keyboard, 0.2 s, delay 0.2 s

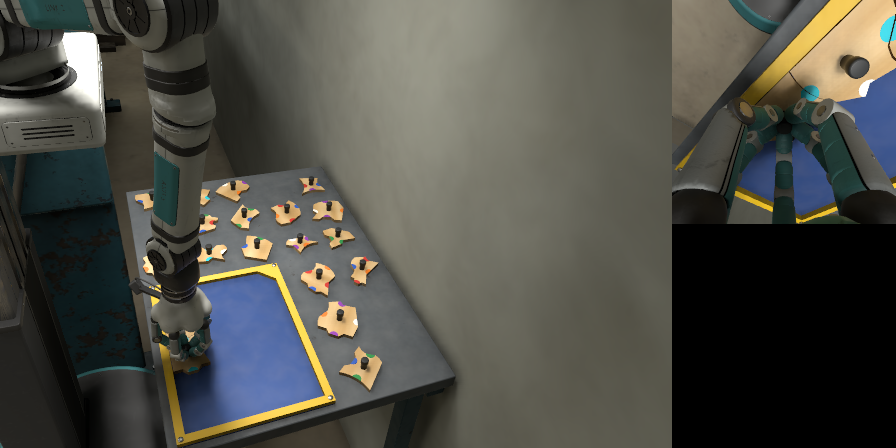R -214 875 704, 0 100 0, 98 0 21, 14, tips 0 -15 146, 14 -5 146, 9 12 146, -9 12 146, -14 -5 146. Base. Camera 1751, 5 62 79, 100 -9 0

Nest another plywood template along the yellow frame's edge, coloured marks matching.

> d1 r19 w6 e1 z10 thumb 0 -2 0 index 2 -1 0 middle 1 2 0 ring -1 2 0 little -2 -1 0
